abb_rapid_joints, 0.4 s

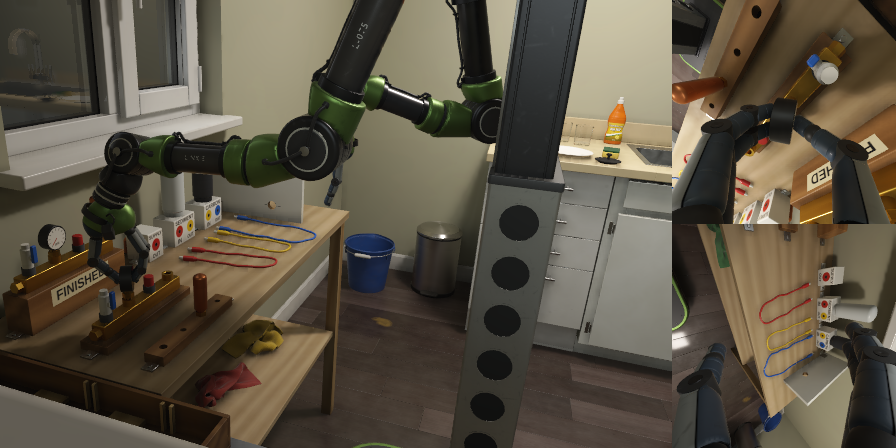R joints -31 -24 132 2 -111 31, 352 -107 1048, 61 0 -80, 80 0 61, 126, tips 0 -75 146, 12 74 147, -12 74 147. L joints 2 14 73 -17 -62 -145, 574 257 914, -15 -9 -98, 83 53 -18, 16, tips 0 16 144, 12 -16 146, -12 -17 146. Torso joints 813. Base. Camera -87 1045 1377, 28 -90 -34, -95 -32 5
T_ROB_R: MoveAbsJ [-30.6,-23.6,132.1,1.7,-110.6,31.0], vmax, fine, tool0;
T_ROB_R: g_MoveTo 126.1;
T_ROB_R: Set_thumb [0.0,-74.9,145.6];
T_ROB_R: Set_index [11.5,73.7,146.7];
T_ROB_R: Set_middle [-11.5,73.7,146.7];
T_ROB_L: MoveAbsJ [2.4,14.0,73.5,-16.7,-62.2,-145.1], vmax, fine, tool0;
T_ROB_L: g_MoveTo 15.8;
T_ROB_L: Set_thumb [0.0,16.4,144.0];
T_ROB_L: Set_index [11.5,-16.4,146.1];
T_ROB_L: Set_middle [-11.5,-16.7,145.6];
Set_torso [812.6];
Set_base [0.0,0.0,0.0];

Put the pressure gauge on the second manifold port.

T_ROB_R: MoveAbsJ [-30.6,-23.6,132.1,1.6,-110.6,31.0], vmax, fine, tool0;
T_ROB_R: Set_index [11.5,73.6,146.8];
T_ROB_R: Set_middle [-11.5,73.6,146.8];
T_ROB_L: MoveAbsJ [3.8,13.1,74.3,-4.6,-57.2,-171.0], vmax, fine, tool0;
T_ROB_L: g_MoveTo 0.8;
T_ROB_L: Set_thumb [0.0,-7.2,132.9];
T_ROB_L: Set_index [11.5,4.5,136.7];
T_ROB_L: Set_middle [-11.5,3.6,136.9];
Set_base [-0.1,0.0,0.0];
